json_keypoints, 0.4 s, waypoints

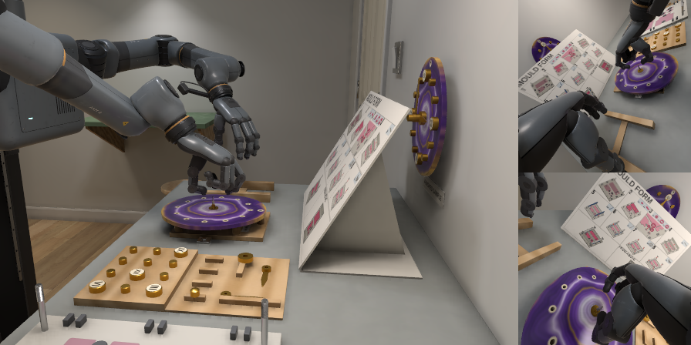R 533 -78 54, 1 -1 -100, 100 8 1, 21, tips 17 21 107, 26 72 109, 6 44 75, -13 40 66. L 507 156 101, -1 0 -100, -80 60 0, 82, tips 17 3 124, 28 -96 124, 6 -96 125, -17 -96 121. Base. Camera 765 -876 313, -17 95 -25, 98 18 0
{"right": {"points": [531.7, -76.5, 173.9, 512.3, -79.3, 53.8, 552.9, -76.2, 54.1], "thumb": [17.4, 20.5, 107.4], "index": [26.2, 71.8, 109.0], "middle": [5.6, 43.7, 74.6], "ring": [-13.1, 40.4, 66.2]}, "left": {"points": [507.6, 156.5, 220.7, 466.3, 187.1, 100.9, 547.6, 125.4, 100.6], "thumb": [17.1, 2.9, 123.6], "index": [28.1, -95.7, 124.5], "middle": [5.6, -95.7, 124.7], "ring": [-17.0, -96.1, 121.0]}, "base": [0.0, 0.0, 0.000]}

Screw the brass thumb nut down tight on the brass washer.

{"right": {"points": [558.9, -120.2, 181.3, 540.4, -131.5, 61.5, 577.1, -112.4, 61.2], "thumb": [17.4, 20.3, 107.5], "index": [26.9, 71.8, 109.0], "middle": [5.6, 43.7, 74.7], "ring": [-13.2, 40.2, 65.9]}, "left": {"points": [507.7, 156.4, 221.1, 466.2, 186.2, 101.2, 548.3, 125.5, 101.1], "thumb": [17.0, 2.1, 123.8], "index": [28.0, -95.9, 124.5], "middle": [5.6, -95.9, 124.7], "ring": [-17.1, -95.9, 121.0]}}
